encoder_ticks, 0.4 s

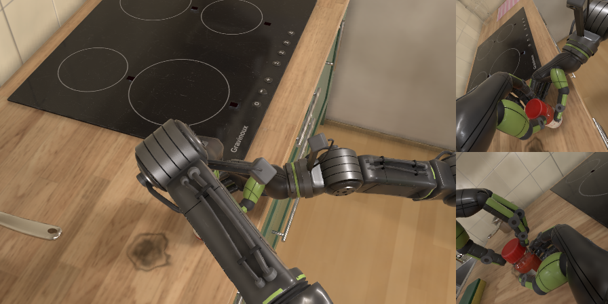R joints 28 3 -33 95 0 -39 100, 605 58 53, 44 87 -23, 89 -46 -1, 35, tips 16 19 124, 21 69 125, 4 70 125, -12 69 122, -28 88 110. L joints 88 19 -73 54 105 -77 -47, 604 62 102, 0 2 -100, -18 98 2, 30, tips 22 -26 124, 21 -72 126, 4 -70 125, -12 -66 122, -27 -68 109. Torso joints 399. Camera 412 507 737, 22 -63 -74, -94 -34 1
2363,2085,1673,3130,2044,1606,3183,35,16,19,124,21,69,125,4,70,125,-12,69,122,-28,88,110,3051,2265,1218,2659,3237,1175,1512,30,22,-26,124,21,-72,126,4,-70,125,-12,-66,122,-27,-68,109,399

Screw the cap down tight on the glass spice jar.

2366,2086,1670,3127,2051,1608,3181,21,16,55,112,21,50,119,4,59,121,-12,64,120,-28,89,110,3057,2215,1236,2553,3266,1099,1364,15,11,-46,117,21,-57,122,5,-65,123,-12,-66,122,-27,-68,109,399
